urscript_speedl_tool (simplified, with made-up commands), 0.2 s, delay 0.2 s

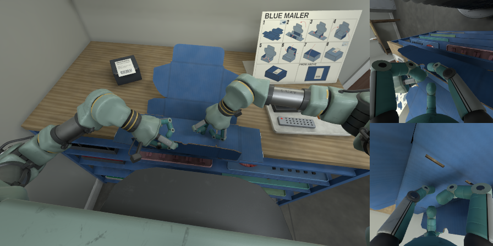R 72 552 342, -39 92 0, -11 -5 -99, 10, tips 0 1 146, 17 9 108, -17 10 108. L -34 495 258, 69 72 -7, -69 64 -33, 10, tips 0 -1 146, 16 -10 108, -16 -9 108. Base. Head 7 55. Camera 1430, 0 82 57, 100 0 0

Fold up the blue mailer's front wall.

right: speedl(in_tool([0.000, 0.000, 0.000, 0.00, 0.00, 0.00]), a=5)
right: rq_move(228)
right: set_thumb([0.000, 0.000, 0.000])
right: set_index([0.000, 0.000, 0.000])
right: set_middle([0.000, 0.000, 0.000])
left: speedl(in_tool([0.034, -0.021, -0.035, 0.01, 0.00, -0.02]), a=5)
left: rq_move(238)
left: set_thumb([0.000, 0.000, 0.000])
left: set_index([0.000, 0.000, 0.000])
left: set_middle([0.000, 0.000, 0.000])
set_base([0.000, 0.000, 0.00])
set_head([0.00, 0.00])
